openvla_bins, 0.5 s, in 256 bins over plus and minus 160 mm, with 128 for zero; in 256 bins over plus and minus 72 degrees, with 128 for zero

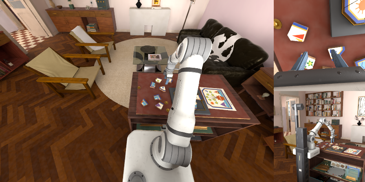R 284 -104 888, 1 63 78, -7 78 -62, 66. Base. Head 3 52. Camera 1530, 0 -62 -78

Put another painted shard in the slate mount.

96 104 161 128 149 154 154 128 128 128 128 128
